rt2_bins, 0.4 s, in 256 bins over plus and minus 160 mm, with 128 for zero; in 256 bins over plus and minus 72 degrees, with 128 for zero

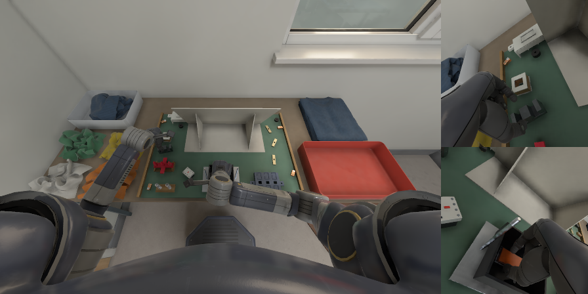R 339 11 847, 3 -2 -100, 100 -4 3, 11, tips 15 27 125, 15 62 125, 6 44 66, -10 42 58, -22 41 53. L 490 284 873, 0 0 -100, -97 -23 0, 22, tips 15 -21 124, 15 -73 125, 6 -43 74, -10 -40 66, -21 -39 60. Base. Head 0 58. Camera 101 1 1473, 53 0 -85, 0 -100 0

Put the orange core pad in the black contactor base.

0 128 128 128 128 128 128 211 128 120 129 127 135 129 128 128 128 128 128 128 128 128 128 128 128 128 128 128 128 196 128 128 128 128 128 128 128 128 128 128 128 128 128 128 128 128 128 128 128 128
